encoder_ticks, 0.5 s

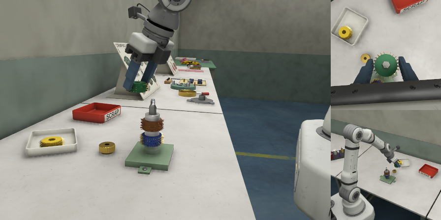R joints -15 15 126 -30 18 -132, 545 97 161, 43 -4 -90, -11 -99 0, 52. Torso joints 478. Camera 196 607 254, 45 -86 -25, -88 -47 4
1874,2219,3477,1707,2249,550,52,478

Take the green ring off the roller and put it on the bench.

1940,2412,3393,1352,2179,932,42,478
